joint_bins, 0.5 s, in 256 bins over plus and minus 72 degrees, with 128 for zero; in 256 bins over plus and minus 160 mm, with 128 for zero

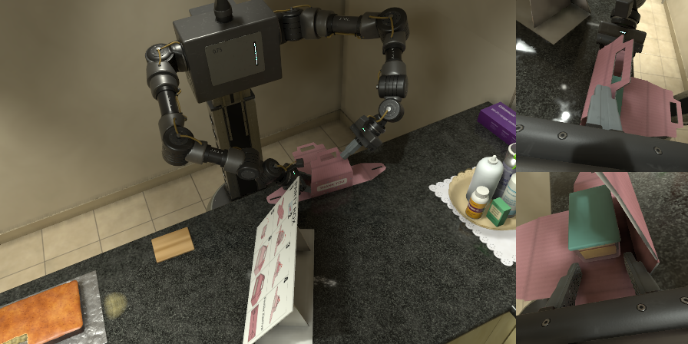R joints 77 11 -104 80 -24 9 -111, 551 109 17, 2 77 -63, 100 -3 0, 59. L joints 104 45 -125 88 -22 44 -118, 583 215 146, -2 -77 -64, -100 3 -1, 0. Torso joints 785. Camera 1531 -330 1217, -67 17 -72, 34 93 -10

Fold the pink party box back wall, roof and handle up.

129 128 126 129 130 128 129 139 118 136 131 142 127 114 121 0 128
